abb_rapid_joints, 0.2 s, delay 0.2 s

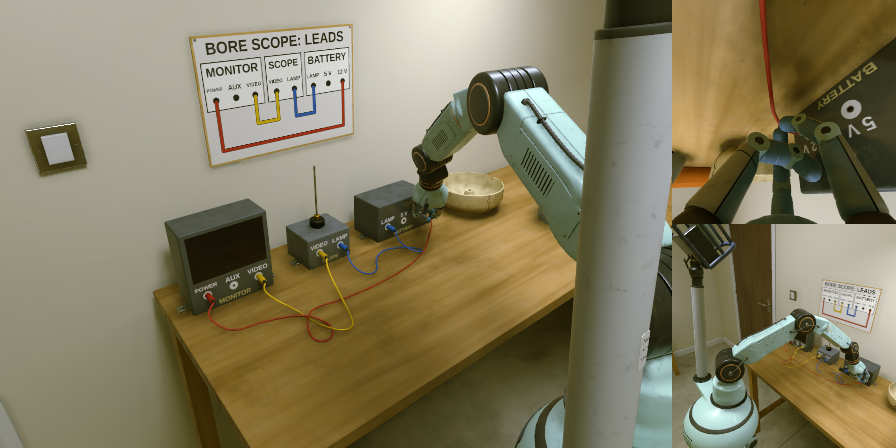R joints 22 51 70 -19 29 -10, 632 -325 48, 29 -34 -89, 96 10 28, 13, tips 0 28 100, 5 0 144, -10 1 144. Torso joints 271. Base. Camera -180 545 629, 74 -50 -45, -57 -82 -3
MoveAbsJ [22.4,51.0,70.3,-19.0,28.7,-9.7], vmax, fine, tool0;
g_MoveTo 12.9;
Set_thumb [0.0,28.2,99.6];
Set_index [5.2,-0.3,143.6];
Set_middle [-9.9,0.8,143.6];
Set_torso [270.9];
Set_base [0.0,0.0,0.0];

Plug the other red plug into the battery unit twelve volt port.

MoveAbsJ [22.0,51.8,68.5,-18.8,29.6,-9.8], vmax, fine, tool0;
g_MoveTo 0.0;
Set_thumb [0.0,28.1,99.7];
Set_index [-3.2,-0.9,138.8];
Set_middle [-2.5,1.6,140.7];
Set_base [0.1,0.0,0.0];
